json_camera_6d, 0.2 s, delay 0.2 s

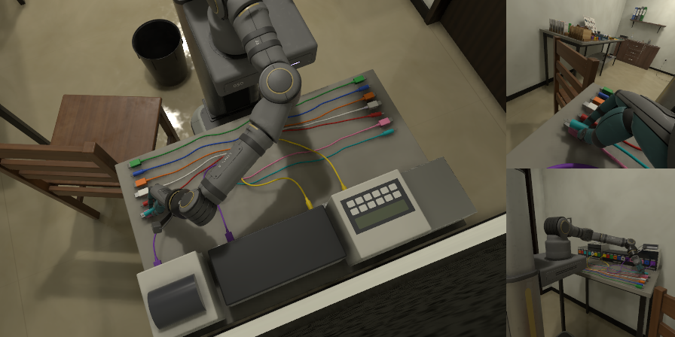R -256 103 984, -41 55 73, -49 -81 33, 0, tips 12 30 105, 13 48 106, 5 36 57. Base. Camera 974, -5 -35 -94
{"arm": {"position": [-0.256, 0.103, 0.984], "rotation": [-0.769, 0.216, -0.601, -0.487, -0.807, 0.334], "gripper": 0.000, "thumb": [0.012, 0.030, 0.105], "index": [0.013, 0.048, 0.106], "middle": [0.005, 0.036, 0.057]}, "base": [0.000, 0.000, 0.000]}

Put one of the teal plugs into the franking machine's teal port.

{"arm": {"position": [-0.200, 0.076, 0.939], "rotation": [-0.639, 0.383, -0.667, -0.695, -0.658, 0.289], "gripper": 0.000, "thumb": [0.013, 0.043, 0.101], "index": [0.015, 0.036, 0.101], "middle": [0.005, 0.037, 0.054]}, "base": [0.000, 0.000, 0.000]}
